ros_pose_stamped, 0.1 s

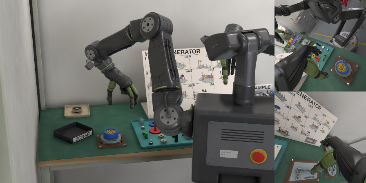R 477 47 996, 0 0 -100, 100 0 0, 96, tips 15 -12 123, 21 106 124, 4 106 125, -13 107 122, -28 104 102. L 302 435 927, 1 0 -100, 16 99 0, 76, tips 15 -1 125, 24 -92 125, 6 -92 125, -10 -40 66, -22 -39 60. Base. Camera -1287 89 1571, 92 16 -34, 17 -98 -1
right_pose: {position: {x: 0.4771, y: 0.0470, z: 0.9957}, orientation: {x: 0.707, y: 0.707, z: -0.001, w: 0.000}}
right_gripper: {position: 0.0960}
right_thumb: {thumb_x: 0.0149, thumb_y: -0.0120, thumb_z: 0.1231}
right_index: {index_x: 0.0211, index_y: 0.1056, index_z: 0.1242}
right_middle: {middle_x: 0.0039, middle_y: 0.1063, middle_z: 0.1253}
right_ring: {ring_x: -0.0125, ring_y: 0.1067, ring_z: 0.1216}
right_little: {little_x: -0.0281, little_y: 0.1044, little_z: 0.1022}
left_pose: {position: {x: 0.3022, y: 0.4349, z: 0.9267}, orientation: {x: 0.078, y: 0.997, z: -0.001, w: 0.005}}
left_gripper: {position: 0.0760}
left_thumb: {thumb_x: 0.0150, thumb_y: -0.0012, thumb_z: 0.1247}
left_index: {index_x: 0.0238, index_y: -0.0922, index_z: 0.1255}
left_middle: {middle_x: 0.0059, middle_y: -0.0923, middle_z: 0.1253}
left_ring: {ring_x: -0.0101, ring_y: -0.0402, ring_z: 0.0664}
left_little: {little_x: -0.0216, little_y: -0.0394, little_z: 0.0598}
base: {forward: 0.0000, left: 0.0000, turn_left: 0.000}

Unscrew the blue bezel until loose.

right_pose: {position: {x: 0.4775, y: 0.0466, z: 0.9958}, orientation: {x: 0.707, y: 0.707, z: -0.001, w: 0.000}}
left_pose: {position: {x: 0.2934, y: 0.4433, z: 0.9125}, orientation: {x: 0.284, y: 0.959, z: -0.002, w: 0.003}}
left_gripper: {position: 0.0764}
left_thumb: {thumb_x: 0.0151, thumb_y: -0.0016, thumb_z: 0.1244}
left_index: {index_x: 0.0238, index_y: -0.0923, index_z: 0.1254}
left_middle: {middle_x: 0.0059, middle_y: -0.0925, middle_z: 0.1253}
left_ring: {ring_x: -0.0102, ring_y: -0.0395, ring_z: 0.0659}
left_little: {little_x: -0.0213, little_y: -0.0393, little_z: 0.0599}
